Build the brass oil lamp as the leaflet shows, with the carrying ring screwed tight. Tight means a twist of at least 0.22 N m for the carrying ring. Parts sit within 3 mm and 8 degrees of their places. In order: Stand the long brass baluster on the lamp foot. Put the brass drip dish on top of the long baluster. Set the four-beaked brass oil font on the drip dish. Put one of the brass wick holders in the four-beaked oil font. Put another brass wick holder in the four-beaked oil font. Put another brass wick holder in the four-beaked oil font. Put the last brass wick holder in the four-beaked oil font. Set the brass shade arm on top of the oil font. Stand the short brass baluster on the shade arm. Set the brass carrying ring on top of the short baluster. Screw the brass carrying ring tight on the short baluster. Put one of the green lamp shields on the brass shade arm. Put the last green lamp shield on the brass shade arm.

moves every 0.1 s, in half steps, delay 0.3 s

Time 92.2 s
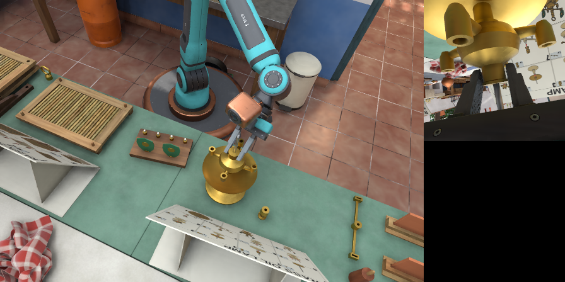C555 R529675358454561435582500442031

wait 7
R499496502500500500517
hold
hold
hold
hold
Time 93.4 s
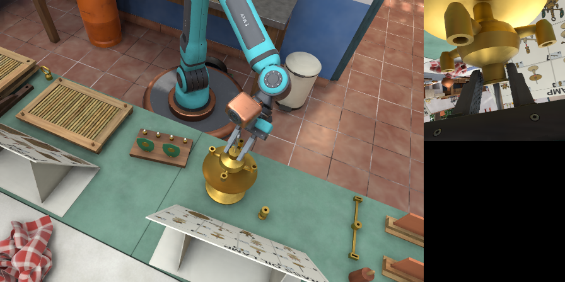C555 R529675358454561435582500442044

R498498504
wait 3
R505476509500500500486
R512454518501500498500
R512436532503500497500
R504440545509500495500
